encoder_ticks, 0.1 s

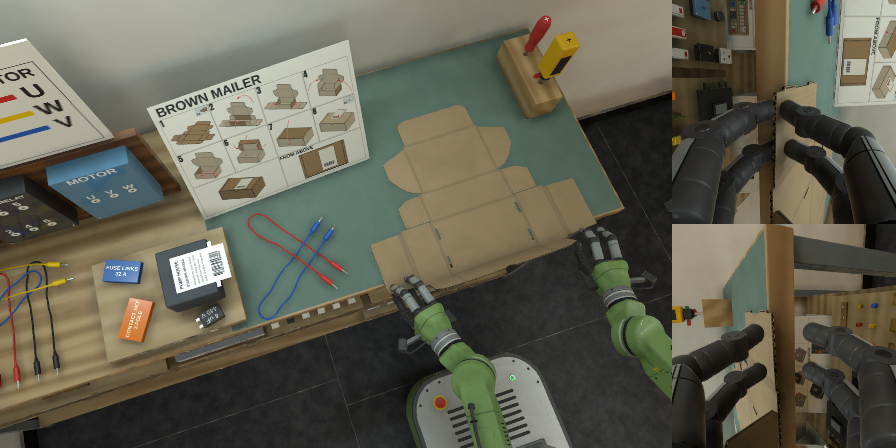R joints -15 -45 21 101 105 35 60, 428 -225 4, 88 -24 -41, -42 0 -91, 30, tips 18 -23 146, 18 23 147, -18 23 147, -18 -23 147. L joints -8 -38 14 103 119 28 47, 454 227 5, 89 21 -41, 42 -1 91, 0, tips 18 3 145, 18 -10 146, -18 -7 146, -18 8 145. Torso joints 764. Base. Camera 303 429 1092, 29 -9 -95, -30 -95 0
1879,1534,2283,3194,3248,2449,2730,30,18,-23,146,18,23,147,-18,23,147,-18,-23,147,1953,1612,2210,3222,3399,2367,2588,0,18,3,145,18,-10,146,-18,-7,146,-18,8,145,764,0,0,2048

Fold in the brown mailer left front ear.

1919,1565,2312,3155,3322,2407,2656,30,18,-23,146,18,23,146,-18,23,146,-18,-23,146,1954,1612,2214,3220,3409,2369,2575,0,18,-21,129,18,30,116,-18,25,126,-18,-27,119,764,0,0,2048
